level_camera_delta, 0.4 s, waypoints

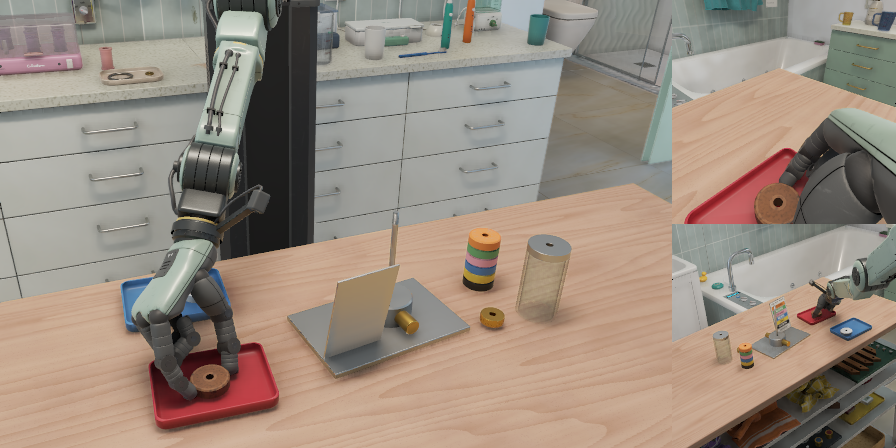R -140 565 638, 38 85 -36, -69 0 -72, 26, tips 20 25 149, 19 85 150, 8 54 76, -14 52 68. Camera 1438, 1 48 88, 100 -3 0

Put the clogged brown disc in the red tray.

R500502501500499500503t500498500i500502500m500499500r500500500
